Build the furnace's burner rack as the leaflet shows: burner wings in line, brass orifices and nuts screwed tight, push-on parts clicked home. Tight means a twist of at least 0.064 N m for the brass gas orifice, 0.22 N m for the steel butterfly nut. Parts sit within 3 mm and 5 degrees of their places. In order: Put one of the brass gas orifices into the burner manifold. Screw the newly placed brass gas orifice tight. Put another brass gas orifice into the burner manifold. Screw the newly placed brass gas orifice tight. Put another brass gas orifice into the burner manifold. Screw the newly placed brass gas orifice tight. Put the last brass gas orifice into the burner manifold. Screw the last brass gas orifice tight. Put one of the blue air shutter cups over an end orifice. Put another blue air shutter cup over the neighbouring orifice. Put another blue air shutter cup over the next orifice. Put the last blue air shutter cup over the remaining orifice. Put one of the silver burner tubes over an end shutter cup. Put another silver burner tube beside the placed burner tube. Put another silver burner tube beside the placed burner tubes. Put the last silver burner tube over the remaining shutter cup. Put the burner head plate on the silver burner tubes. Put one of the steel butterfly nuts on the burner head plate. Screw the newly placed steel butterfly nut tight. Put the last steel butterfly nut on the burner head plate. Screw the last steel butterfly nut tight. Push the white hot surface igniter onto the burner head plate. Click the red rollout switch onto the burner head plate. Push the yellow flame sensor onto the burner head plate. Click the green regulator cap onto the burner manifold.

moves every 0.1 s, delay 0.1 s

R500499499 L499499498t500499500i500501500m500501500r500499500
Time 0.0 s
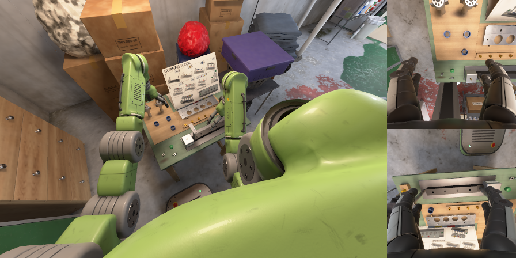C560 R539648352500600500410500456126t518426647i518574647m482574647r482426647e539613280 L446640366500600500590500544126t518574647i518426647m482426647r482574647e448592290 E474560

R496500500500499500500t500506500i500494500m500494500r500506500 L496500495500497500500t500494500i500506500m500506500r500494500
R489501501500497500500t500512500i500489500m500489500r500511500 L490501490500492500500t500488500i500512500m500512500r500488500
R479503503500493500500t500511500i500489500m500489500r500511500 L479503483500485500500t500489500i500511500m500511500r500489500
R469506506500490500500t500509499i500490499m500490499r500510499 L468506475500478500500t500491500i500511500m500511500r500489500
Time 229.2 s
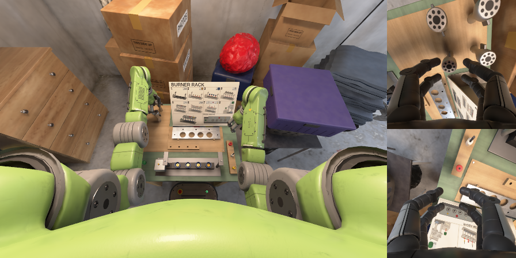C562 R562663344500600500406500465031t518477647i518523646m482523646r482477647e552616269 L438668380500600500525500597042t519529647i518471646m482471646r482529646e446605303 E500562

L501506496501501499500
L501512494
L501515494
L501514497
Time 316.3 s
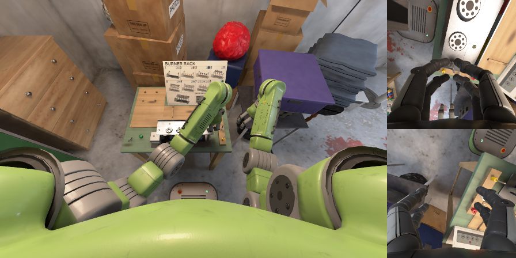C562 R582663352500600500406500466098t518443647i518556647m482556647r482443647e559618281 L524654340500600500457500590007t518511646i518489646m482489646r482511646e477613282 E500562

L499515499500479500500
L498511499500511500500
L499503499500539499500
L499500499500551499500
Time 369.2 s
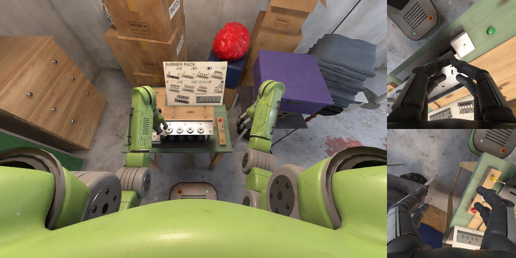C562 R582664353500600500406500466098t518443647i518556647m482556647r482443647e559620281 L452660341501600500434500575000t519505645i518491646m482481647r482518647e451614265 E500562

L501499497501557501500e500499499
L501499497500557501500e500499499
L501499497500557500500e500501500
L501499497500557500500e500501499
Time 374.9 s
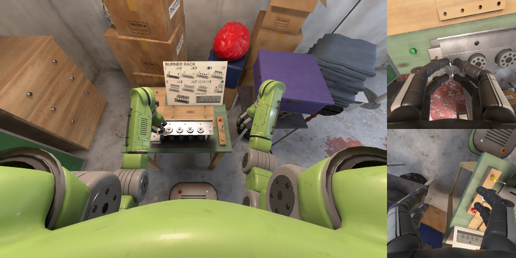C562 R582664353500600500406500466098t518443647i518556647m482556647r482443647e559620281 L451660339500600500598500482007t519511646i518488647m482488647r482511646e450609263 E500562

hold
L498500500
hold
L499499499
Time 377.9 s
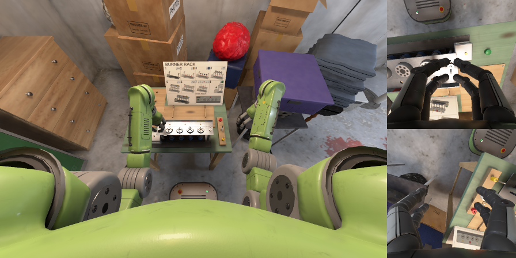C562 R582664352500600500406500466098t518443647i518556647m482556647r482443647e559620281 L451659340500600500400500510007t519511646i518489646m482488647r482511647e451619265 E500562

L499501498500547500500
L499499498500553500500i500501500
L499500499500554500500i500502500
L500500499501554500500e500498500
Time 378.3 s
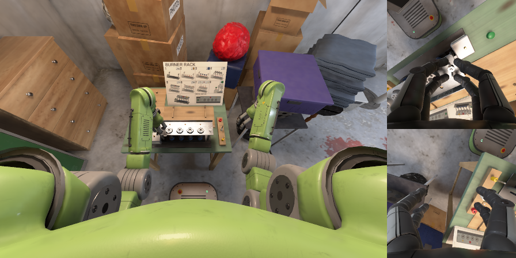C562 R582664353500600500406500465098t518443647i518556647m482556647r482443647e559621281 L451660339500600500429500570009t519511646i518487647m482488647r482513647e451615264 E500562

L500500499501554500500i500503499r500498499e500503500
L500500499500554500500i500504499r500497499
L500499499500554500500e500498501
L500499499500554500500e500502501
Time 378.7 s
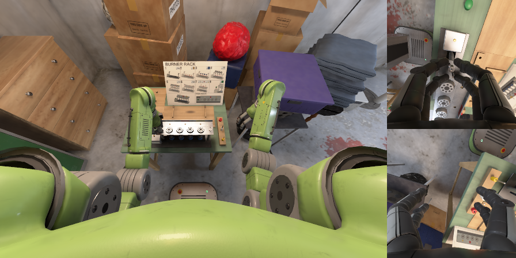C562 R582663353500600500406500465098t518443647i518556647m482556647r482443647e559621281 L451660340500600500503500600008t519511646i518488647m482488647r482513647e451614264 E500562

L500499499501554500500r500496499e500502501
L500500498501554500500e500500500
L500500498500554500500i500503499e500501501
L499499499500554500500r500495498e500500502
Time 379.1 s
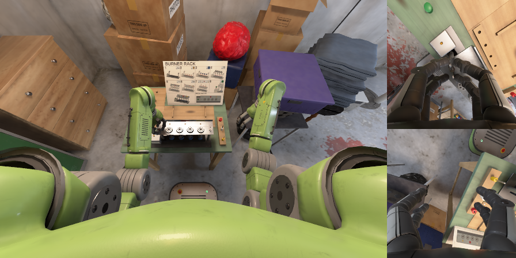C562 R582663352500600500406500466098t518443647i518556647m482556647r482443647e559620281 L451659339500600500575500566007t519511646i518489647m482488647r482513647e451614264 E500562

L499499499500554500500e500498501
L500500499500554500500
L500500499501542500500e500497499
L499499498501520500500
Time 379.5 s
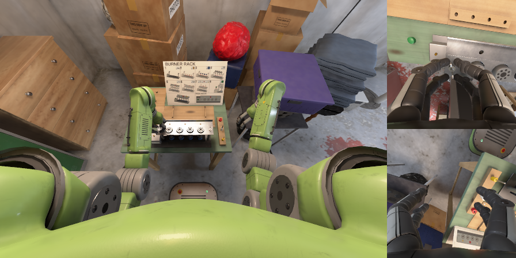C562 R582663352500600500406500465098t518443647i518556647m482556647r482443647e559620281 L451660340500600500600500492006t519511646i518490646m482488647r482511646e451613264 E500562

hold
Li500501500
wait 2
Li500500499
L499498499
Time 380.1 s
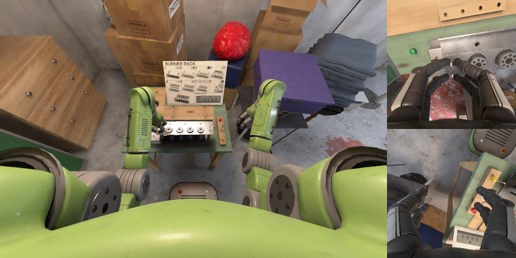C562 R582663352500600500406500466098t518443647i518556647m482556647r482443647e559620281 L451659339500600500599500483006t519511646i518490647m482488647r482511646e450613264 E500562

L500491500e500498504
Re500499501 L500484500500497500500i500499500e500499506
L500488500500479500500
L500496499500459500500i500499501r500501501
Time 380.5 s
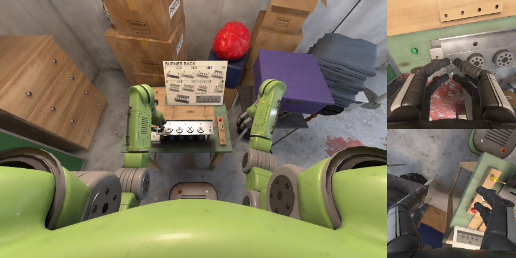C562 R582663352500600500406500465098t518443647i518556647m482556647r482443647e559620281 L452655340500600501599500489006t519511646i518489646m482488647r482509645e451613265 E500562

L500499499500450500500r500502501
L499499499500448500500r500503501
L499500499499449499500e500502502
L500500499500449499500e500497501
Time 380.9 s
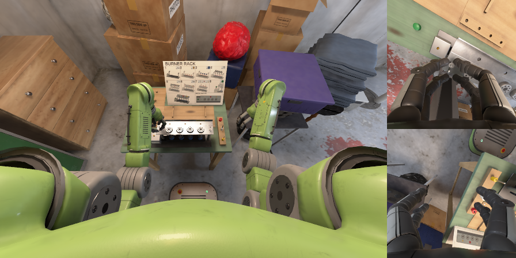C562 R582663352500600500406500465098t518443647i518556647m482556647r482443647e559620281 L451655340500600501580500560007t519511646i518488647m482488647r482511646e451616266 E500562

L500499499500449500500
L500500499500449500500e500502502
L500500499500448500500e500499502
L500500499500448500500e500499501
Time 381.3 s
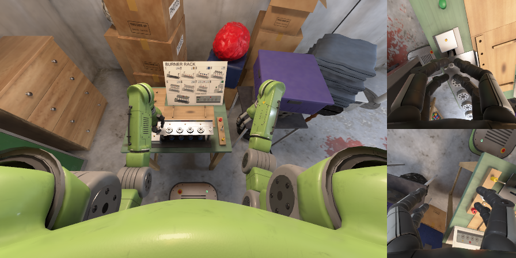C562 R582664352500600500406500466098t518443647i518556647m482556647r482443647e559620281 L451656340500600501515499599007t519511646i518488647m482488647r482512647e451617266 E500562

L500499499500449500500e500499501
L500499498500449499500e500499502
L500500498500448499500e500500502
L499500499500449500500e500500502
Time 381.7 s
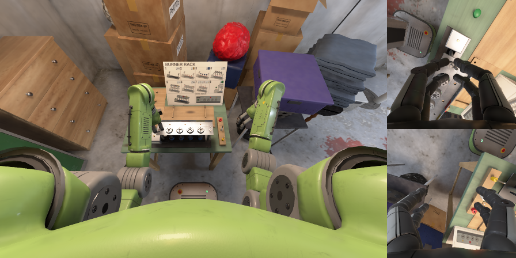C562 R582664352500600500406500466098t518443647i518556647m482556647r482443647e559620281 L452656340500600501441500581007t519511646i518488647m482488647r482512647e451617266 E500562

L499499499500449500500e500500503
L500501499500451500500e500500502
L500508499500462500500e500503500
L500514499500480500500e500506498
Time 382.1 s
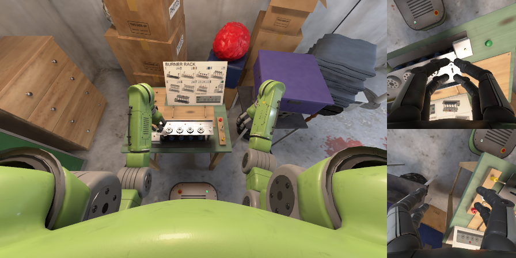C562 R582664352500600500406500465098t518443647i518556647m482556647r482443647e559620281 L452656340500600500402500520007t519511646i518488647m482488647r482512647e451617266 E500562

L499511499500511500500e500503498
L499504499500539500500
L499500499500552500500
L500500499500554500500
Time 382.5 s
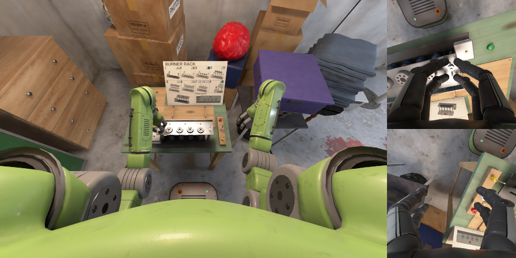C562 R582663352500600500406500465098t518443647i518556647m482556647r482443647e559620281 L451660340500600500411500546009t519511646i518487647m482488647r482512647e451616265 E500562

L500500499501554500500i500503499r500499500e500495499
L499499499501554500500r500498500e500499499
L499500499500554500500e500501500
L500500499500553500500i500504499e500500501
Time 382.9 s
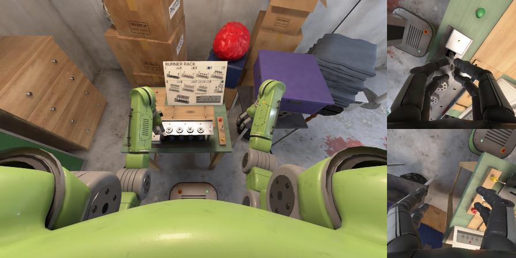C562 R582663353500600500406500466098t518443647i518556647m482556647r482443647e559620281 L451660340500600500474500596009t519511646i518486647m482488647r482513647e451615264 E500562

L500500499500553500500r500497499e500500500
L500500499500554500500e500501500
L500499499500554500500i500504499r500497499e500501500
L500499499501554500500i500504499r500497499
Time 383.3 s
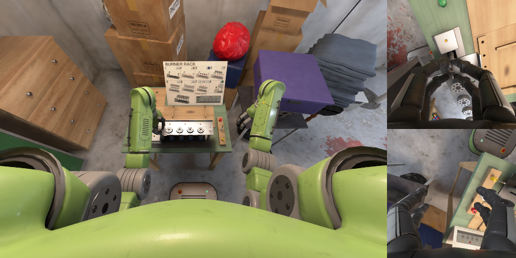C562 R582663353500600500406500465098t518443647i518556647m482556647r482443647e559620281 L452660340500600500552500586007t519511646i518488647m482488647r482513647e451615265 E500562

L499500499501554500500i500504498r500496498e500499500
Re500500501 L499500499500553500500e500504501
L500499499500554500500
Re500498501 L500499499500550500500i500502499e500499500
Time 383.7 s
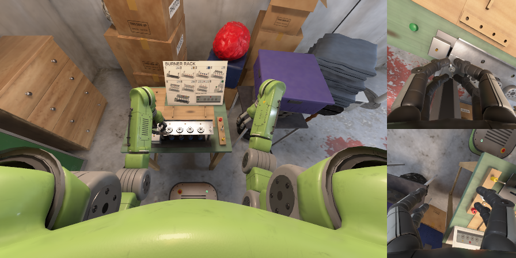C562 R582663353500600500406500465098t518443647i518556647m482556647r482443647e559619281 L451659340500600500598500521005t519511646i518490646m482488647r482512646e451614264 E500562

L499499499500531500500
L499499499500511500500i500501499
hold
Lr500497500
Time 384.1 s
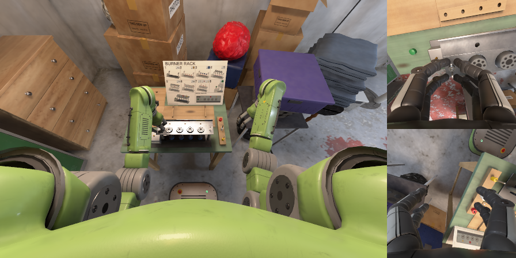C562 R582663352500600500406500466098t518443647i518556647m482556647r482443647e559619281 L451659340500600500598500482005t519511646i518490646m482488647r482511646e451613264 E500562

Li500501500
Li500500501
hold
Lr500498499
L500498499i500499500
L500491499
L500484499501497500500
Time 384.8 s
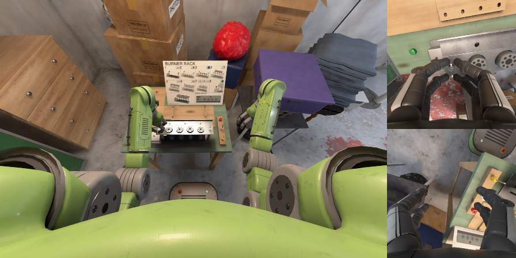C562 R582663352500600500406500466098t518443647i518556647m482556647r482443647e559619281 L452658340500600500599500483006t519511646i518489647m482488647r482511647e451613264 E500562

L499488499500479500500
L499496498500459500500r500501500
L500499499500450500500
L500499499500449499500
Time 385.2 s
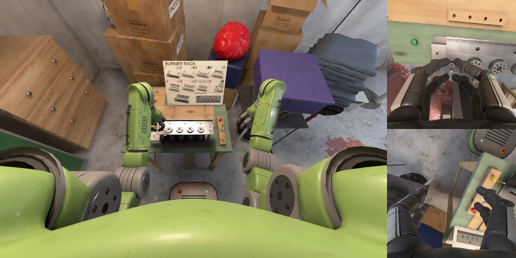C562 R582663353500600500406500466098t518443647i518556647m482556647r482443647e559619281 L451654340500600501597500524007t519511646i518488646m482488647r482510646e451614265 E500562

L500500499500449499500r500501500e500505502
L500500499500449500500
L500500499499449500500e500500502
L500500499499449500500e500498501
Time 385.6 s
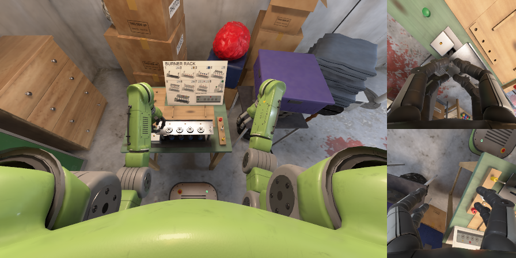C562 R582663352500600500406500466098t518443647i518556647m482556647r482443647e559619281 L452655340500600501552499585007t519511646i518488646m482488647r482511646e451616266 E500562

L500499499500449500500e500499500
L500499499500449500500e500500499
L500499499500448500500e500500501
L499500499500448500500e500500501
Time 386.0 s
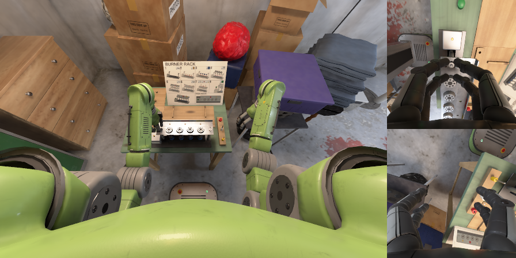C562 R582663352500600500406500466098t518443647i518556647m482556647r482443647e559620281 L452655340500600500477500597007t519511646i518488646m482488647r482511646e451616266 E500562

L499500499500449500500e500500501
L500499499500449499500e500500500
L500499499500449499500e500500501
L500501499500451500500e500500501
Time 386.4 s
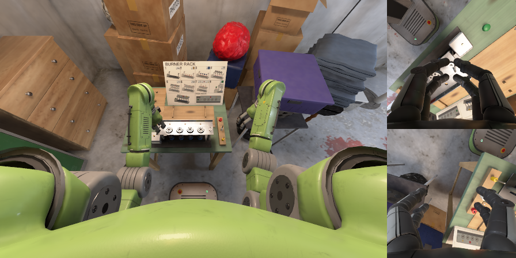C562 R582663352500600500406500466098t518443647i518556647m482556647r482443647e559619281 L452655340500600500415500553007t519511646i518488646m482488647r482511646e451616266 E500562

L500509499500462500500
L499515499500480500500e500507498
L499511499500511500500e500500497
L500504499500539500500
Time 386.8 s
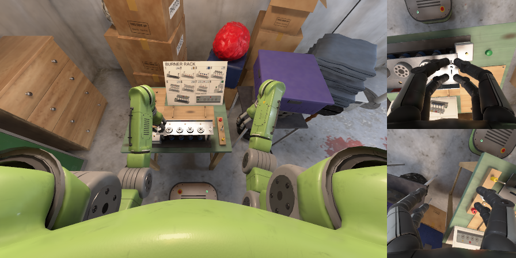C562 R582664352500600500406500465098t518443647i518556647m482556647r482443647e559620281 L451660340500600500401500513007t519511646i518488646m482488647r482511646e451618265 E500562

L500500499501552500500
L499499498501554500500
L499499498500553500500i500502500r500499500e500497499
L500500499500553500500
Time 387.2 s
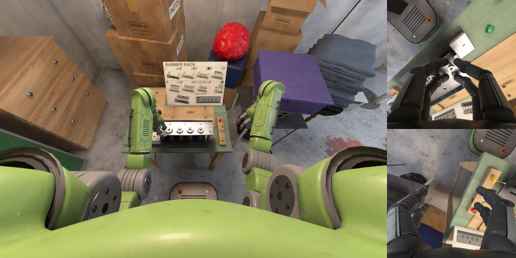C562 R582664353500600500406500465098t518443647i518556647m482556647r482443647e559620281 L452661340500600500438500578009t519511646i518487647m482488647r482513647e451616264 E500562

L500500499500554500500i500503499e500499501
L500500499501554500500i500504499r500497500e500501501
L500500499501554500500e500502500
L499500499500553501500i500504499e500501501
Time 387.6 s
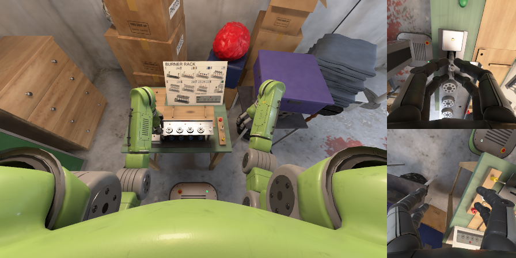C562 R582663352500600500406500466098t518443647i518556647m482556647r482443647e559620281 L452660340501600500514500599008t519511646i518487647m482488647r482513647e451615264 E500562

L499500499500554501500r500497499e500500501
L500500499500554500500e500500501
L500499499500553500500i500503499e500500500
L500499499500553500500r500496499e500500500
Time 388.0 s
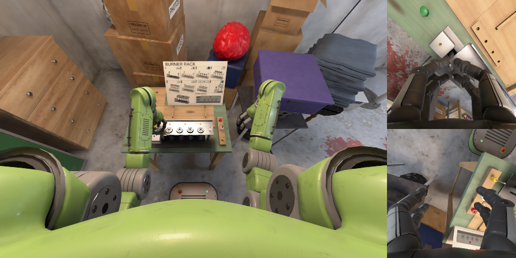C562 R582663352500600500406500466098t518443647i518556647m482556647r482443647e559619281 L452660340500600500582500557007t519511646i518488647m482488647r482512647e451615264 E500562

L500500499500554500500r500496499e500501500
L500500499500550499500r500496498
L499499499500531499500
L499499499501511500500
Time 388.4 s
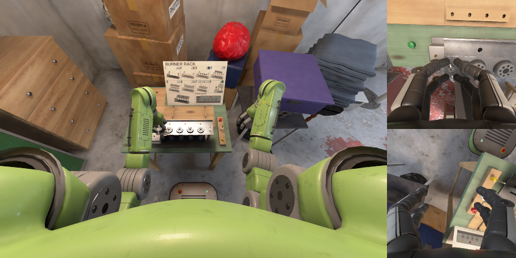C562 R582663352500600500406500466098t518443647i518556647m482556647r482443647e559619281 L452660340500600500599500487006t519511646i518489647m482488647r482511647e451614264 E500562

Li500502499
hold
hold
Lr500498499
L500497499i500501499
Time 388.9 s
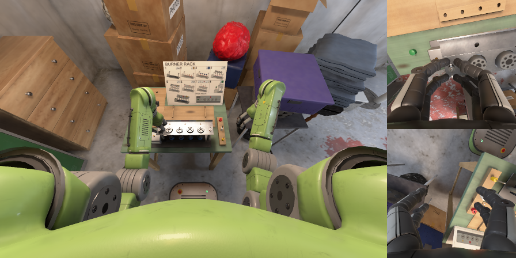C562 R582663352500600500406500466098t518443647i518556647m482556647r482443647e559619281 L452660340500600501598500482006t519511646i518490646m482488647r482511646e451614264 E500562

L500490499e500499503
L500484498500496500500e500499505
L499488499500478500500
L499496499499459500500i500499501r500501501
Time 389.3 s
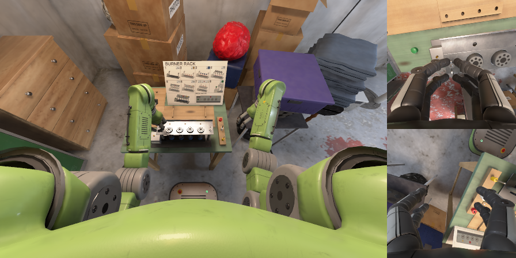C562 R582663352500600500406500466098t518443647i518556647m482556647r482443647e559619281 L452655340500600501600500497005t519511646i518490646m482488647r482509646e451613265 E500562

L500499499499451500500r500502501
L500500499500449500500
L500500499500449500500i500499500e500503501
L500500499500449500500e500498500
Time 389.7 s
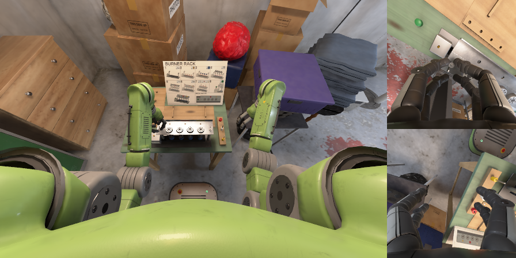C562 R582663352500600500406500466098t518443647i518556647m482556647r482443647e559619281 L452655340500600500574500567006t519511646i518489647m482488647r482511646e451616266 E500562

L500500498500449500500e500498500
L500500498500449499500e500500500
L499499499500449500500
L499499500500448500500e500501502
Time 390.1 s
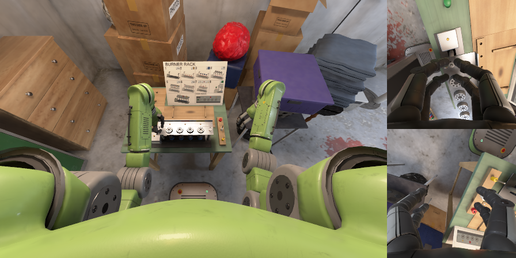C562 R582664353500600500406500465098t518443647i518556647m482556647r482443647e559620281 L452656340500600500506500600007t519511646i518488646m482488647r482511647e451617266 E500562

L500500500500449500500e500499501
L500500499500449500500e500498501
L500499499500448500500e500500501
L500499498500448500500e500500501
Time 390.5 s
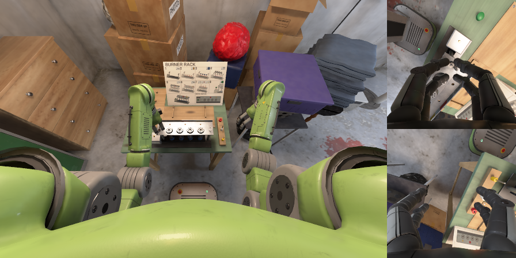C562 R582664352500600500406500465098t518443647i518556647m482556647r482443647e559620281 L452656340500600500433500574007t519511646i518488646m482488647r482511647e451617266 E500562

L500500499500449499500e500500501
L499501499500452499500e500501501
L499508499500463500500e500504499
L500514499500480500500
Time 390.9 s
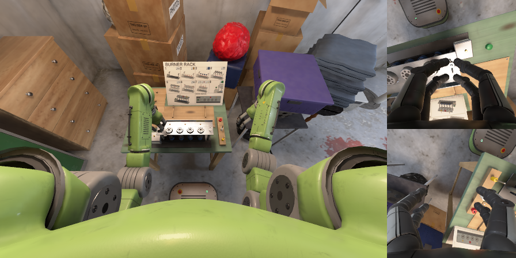C562 R582664352500600500406500466098t518443647i518556647m482556647r482443647e559620281 L452657340500600500401500515007t519511646i518488646m482488647r482511647e451618266 E500562

L500511499500511500500
L499504499500539500500
L500501498500551500500
L500500498501554500500i500502500
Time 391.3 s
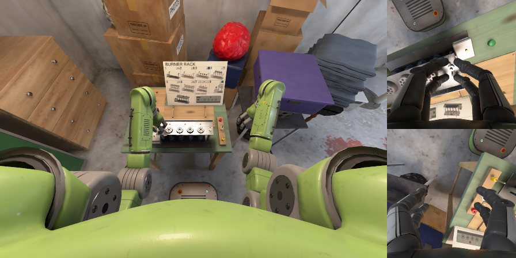C562 R582664352500600500406500466098t518443647i518556647m482556647r482443647e559620281 L452660340500600500417500555008t519511646i518487647m482488647r482513647e451617265 E500562

L500499499501554500500
L499499499500553500500e500496500
L499500499500554500500i500503499r500498499e500501501
L500500499501554500500r500497499
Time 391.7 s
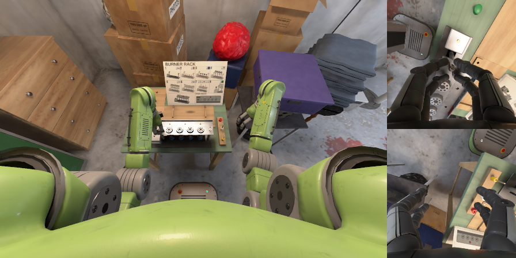C562 R582663353500600500406500466098t518443647i518556647m482556647r482443647e559619281 L452660340500600500484500599008t519511646i518487647m482488647r482513647e451615265 E500562

Re500499501 L500500499501553500500i500503499r500497499e500501500
L499500499500554500500i500504499r500497499e500503502
L499499499500554501500r500496499e500502502
L500499499501554500500
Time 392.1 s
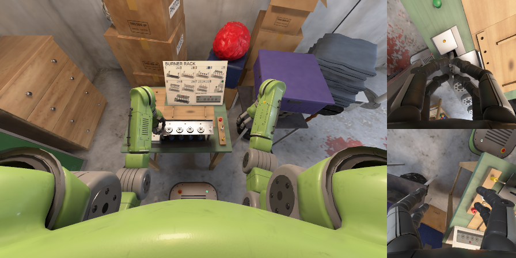C562 R582663353500600500406500465098t518443647i518556647m482556647r482443647e559619281 L452659340500600500560500580007t519511646i518488647m482488647r482513647e451614265 E500562

L500500499501554500500
L499500499500553500500
L500500499500553500500i500503499r500497499
L500499499500550500500
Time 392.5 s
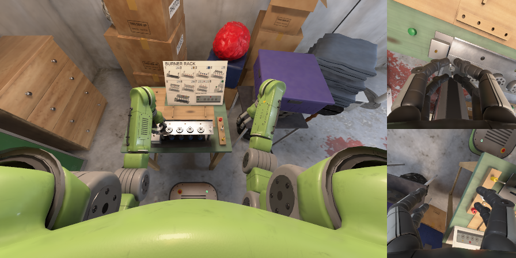C562 R582663352500600500406500466098t518443647i518556647m482556647r482443647e559619281 L452659340500600500599500511006t519511646i518489647m482488647r482512647e451610264 E500562

L500499499500531500500
L499499499501511500500
hold
hold
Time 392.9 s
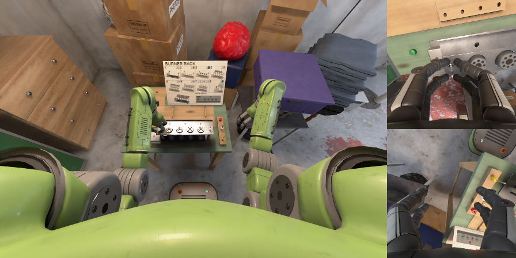C562 R582663352500600500406500466098t518443647i518556647m482556647r482443647e559619281 L452659340500600501598500482006t519511646i518489647m482488647r482511647e451609263 E500562

Le500503502
L500498499i500501499
L500491499
L500486499500496500500
